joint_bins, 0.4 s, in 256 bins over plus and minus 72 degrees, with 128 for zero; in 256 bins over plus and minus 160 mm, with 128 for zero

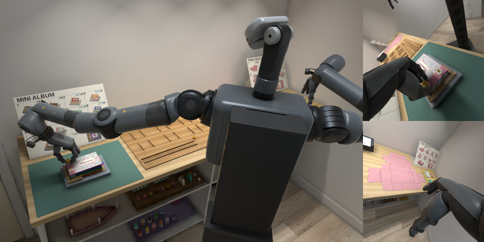R joints 27 79 -12 130 65 -82 50, 538 -282 338, 0 0 -100, 100 0 0, 96, tips 17 -13 122, 29 106 123, 6 107 125, -18 107 121. L joints -29 66 45 37 93 -109 -131, 47 737 83, 1 0 -100, -50 86 0, 21, tips 17 -29 124, 25 -65 124, 6 -67 123, -14 -43 57. Torso joints 719. Base. Camera -700 114 847, 84 15 -52, 21 -97 7

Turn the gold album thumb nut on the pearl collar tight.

127 128 129 128 128 128 128 255 128 128 128 128 128 128 128 128 128 128 128 128 110 111 148 157 136 146 172 62 128 129 128 128 127 128 128 127 129 128 130 135 128 128 128 128
